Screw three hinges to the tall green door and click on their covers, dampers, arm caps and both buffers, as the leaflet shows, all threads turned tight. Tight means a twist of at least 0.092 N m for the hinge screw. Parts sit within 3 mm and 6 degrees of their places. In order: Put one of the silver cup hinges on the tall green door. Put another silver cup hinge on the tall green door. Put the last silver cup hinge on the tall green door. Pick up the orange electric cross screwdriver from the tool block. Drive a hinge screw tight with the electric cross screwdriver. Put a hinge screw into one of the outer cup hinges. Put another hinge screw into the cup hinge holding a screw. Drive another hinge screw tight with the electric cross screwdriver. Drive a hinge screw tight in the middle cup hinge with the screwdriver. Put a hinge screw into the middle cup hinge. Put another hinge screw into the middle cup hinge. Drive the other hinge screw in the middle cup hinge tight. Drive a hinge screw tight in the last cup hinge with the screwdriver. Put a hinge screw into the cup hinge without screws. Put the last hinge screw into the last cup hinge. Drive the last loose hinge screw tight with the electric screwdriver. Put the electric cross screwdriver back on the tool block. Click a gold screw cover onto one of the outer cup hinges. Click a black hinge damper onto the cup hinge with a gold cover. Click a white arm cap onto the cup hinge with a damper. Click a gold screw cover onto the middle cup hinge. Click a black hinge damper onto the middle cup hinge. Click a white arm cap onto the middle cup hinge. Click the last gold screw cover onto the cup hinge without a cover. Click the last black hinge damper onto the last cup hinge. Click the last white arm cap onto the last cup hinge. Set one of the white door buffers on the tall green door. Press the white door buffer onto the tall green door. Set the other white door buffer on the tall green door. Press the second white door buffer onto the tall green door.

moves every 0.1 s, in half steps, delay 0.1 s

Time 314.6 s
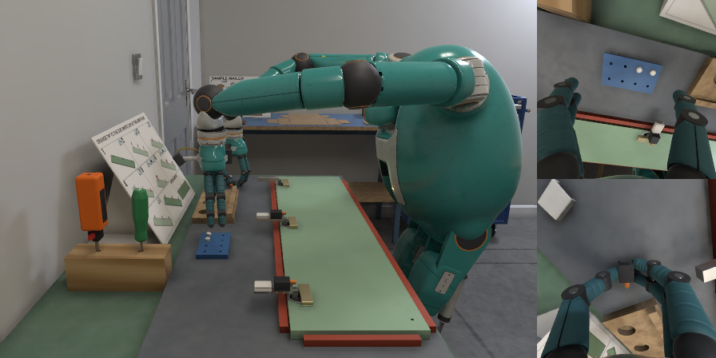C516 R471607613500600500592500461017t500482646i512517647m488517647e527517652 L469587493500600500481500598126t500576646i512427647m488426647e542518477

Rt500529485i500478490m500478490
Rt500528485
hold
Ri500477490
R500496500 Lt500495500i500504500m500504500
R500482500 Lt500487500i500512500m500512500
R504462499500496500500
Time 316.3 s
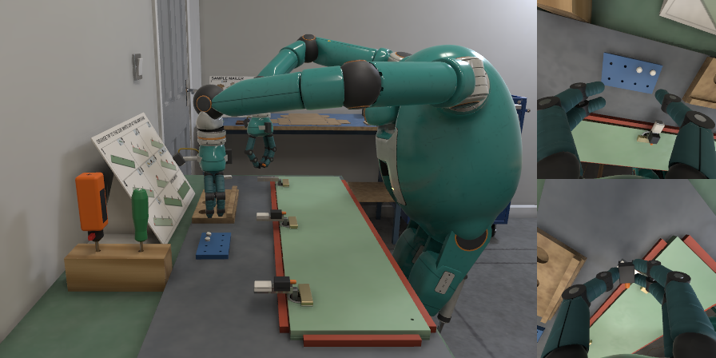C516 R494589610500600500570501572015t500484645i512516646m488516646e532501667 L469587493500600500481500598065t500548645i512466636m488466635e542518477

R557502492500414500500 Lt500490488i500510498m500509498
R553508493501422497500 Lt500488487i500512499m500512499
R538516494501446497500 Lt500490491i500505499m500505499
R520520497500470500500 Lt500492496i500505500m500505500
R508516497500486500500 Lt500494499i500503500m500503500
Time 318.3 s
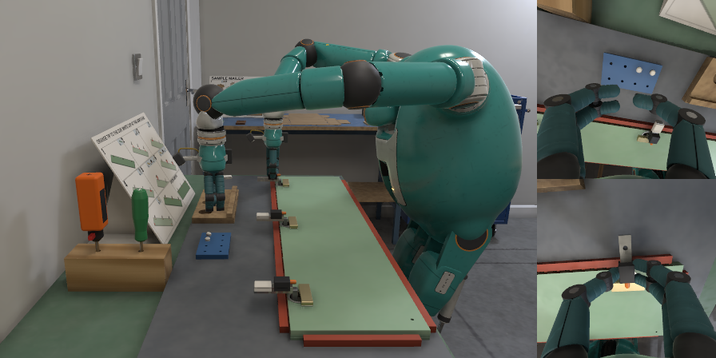C516 R502598607500600502499498600015t500484645i512516646m488516646e531506667 L469587493500600500481500598016t500517629i512484631m488484631e542518477

R500524500t500527486i500477489m500477490
hold
R501518502
R501508502
R499502503
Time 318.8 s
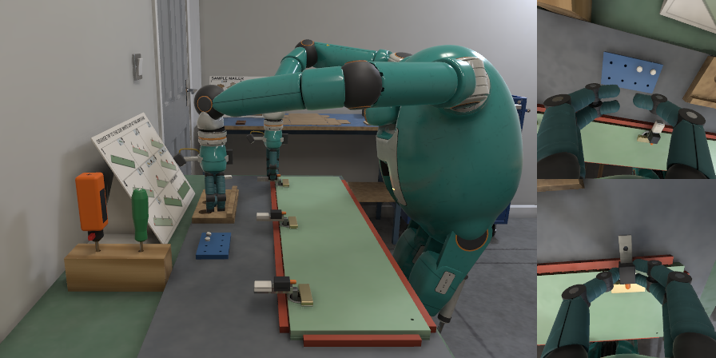C516 R502598607499600502499498600015t500485644i512517646m488517646e531506666 L469587493500600500481500598016t500517630i512484631m488484631e542519477

R499498503
R498496501t500527486i500477491
R498496501
hold
hold
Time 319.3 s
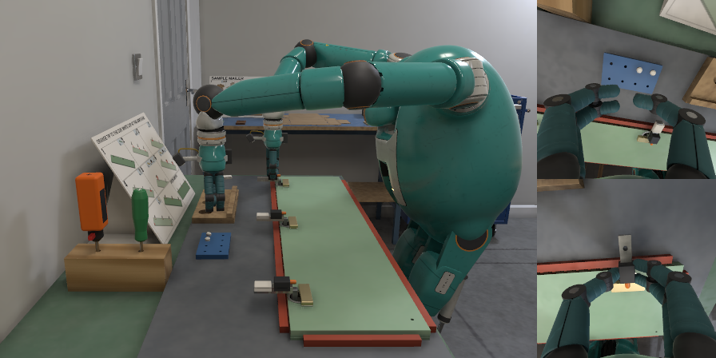C516 R502598607500600502499498600015t500484645i512516646m488516646e531506666 L469587493500600500481500598016t500517630i512484631m488484631e542518476

hold
Rt500518492i500486495m500486495
Rt500503499i500498499m500498499
Rt500499500i500501500m500501500
Rt500498500i500502500m500502500
Rt500497500i500503500m500503500
Ri500503500m500503500
Rt500498500i500503500
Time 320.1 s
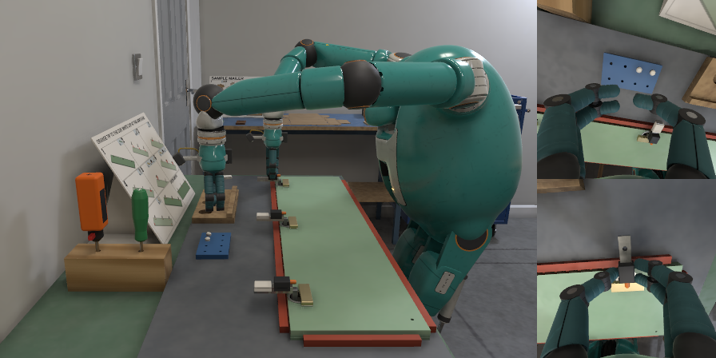C516 R502597607500600502499498600021t500481645i512519647m488519647e531506666 L469587493500600500481500598016t500517630i512484631m488484631e542518477

Rt500498500m500502500
Rt500498500
Ri500501500m500501500
Rt500499500
Rt500499500
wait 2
R502482499t500502500i500498500m500499500
R497464503t500508498i500493498m500493498
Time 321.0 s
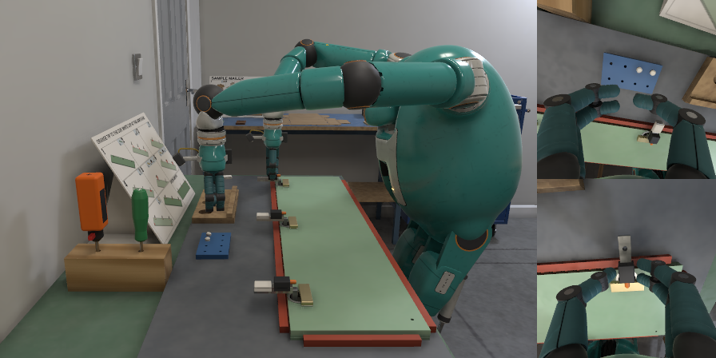C516 R502597607500600502499498600028t500477645i512522647m488522647e531506666 L469587493500600500481500598016t500517630i512484631m488484631e542518477

R475460520500496500500t500503500i500496500m500496500
R452466539498492501500t500507498i500493498m500493498
R434480552498488501500t500517493i500486495m500486495
R426494559499488498500t500503499i500497499m500497499
R423502562499488498500t500495503i500504502m500504502
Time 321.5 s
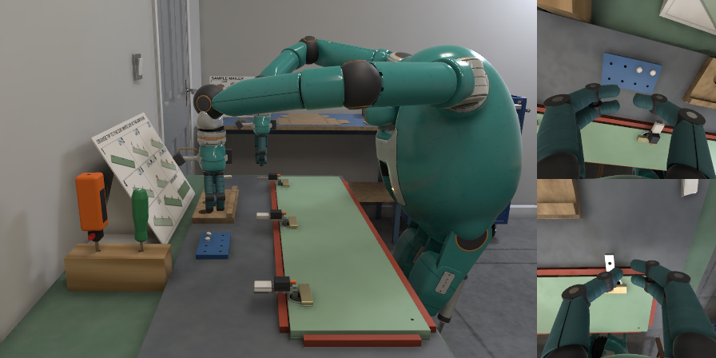C516 R491589616500600501493499600003t500490641i512510644m488511644e533503671 L469587493500600500481500598016t500517630i512484631m488484631e542518477

R423504562498486501500
R423512562499486503500
R424518560500486500500
R429524556500488500500t500499500
R440530550501490502500
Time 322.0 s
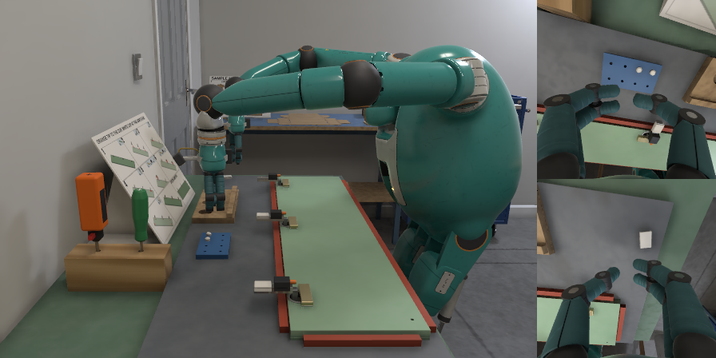C516 R470592634501600500480500598018t500482646i512517647m488517647e532511671 L469587493500600500481500598016t500517630i512484631m488484631e542518477

R460534532501492502500
R481532513
R493518505 L500500500
hold
hold
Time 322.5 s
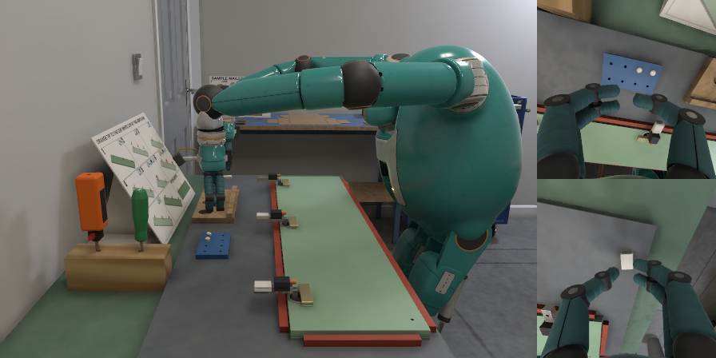C516 R463599640500600500476500597019t500481646i512517647m488517647e530520666 L469587493500600500481500598016t500517630i512484631m488484631e542518477

hold
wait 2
R497518499
R497536499
R500536500
R501524502
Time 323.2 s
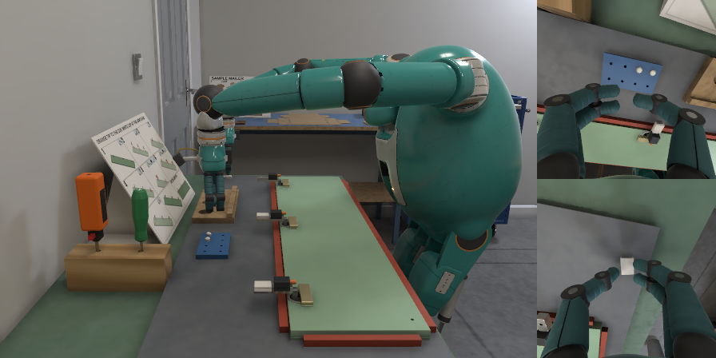C516 R463603640500600500476500597019t500481646i512517647m488517647e529522665 L469587493500600500481500598016t500517630i512484631m488484631e542518477

R500512500
hold
hold
Rt500505500i500496500m500496500
Ri500495500m500495500
Rt500506500i500495500m500495500
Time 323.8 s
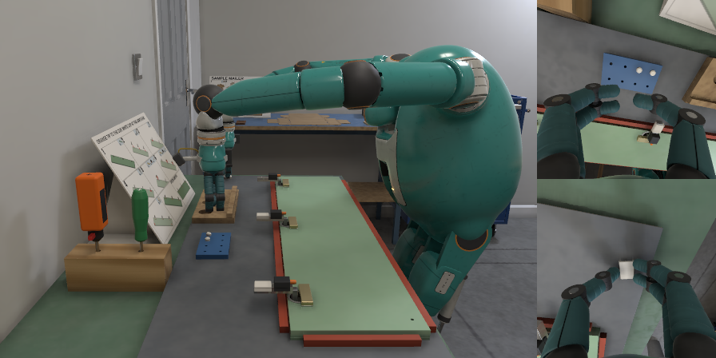C516 R463606640500600500476500597015t500483646i512516647m488516647e529524664 L469587493500600500481500598016t500517630i512484631m488484631e542518477

Rt500501500i500497500m500498500
Rt500507497i500495498m500495498
Rt500508497i500494498m500495498
Rt500508497m500494498
Ri500495498
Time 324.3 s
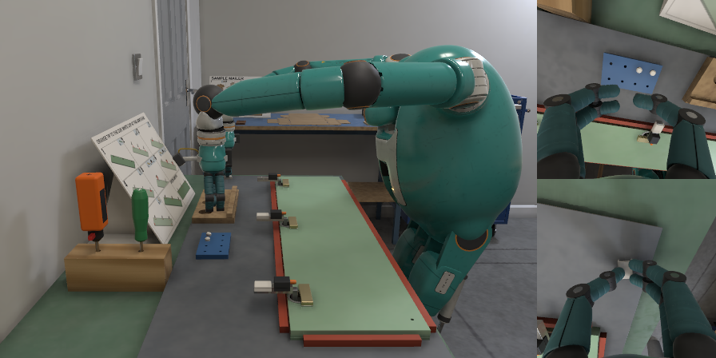C516 R463605640500600500476500597005t500489645i512511646m488511646e529524665 L469587493500600500481500598016t500517630i512484631m488484631e542518477

Rt500507497i500494498m500494498
Rt500508497
Rt500509496i500493497m500493497
R500498500
R500484500t500510496i500492497m500492497
R501464497t500511495i500491497m500491497
R512446487498502501500e506456515
R529442474498506501500t500513494i500490496m500490496
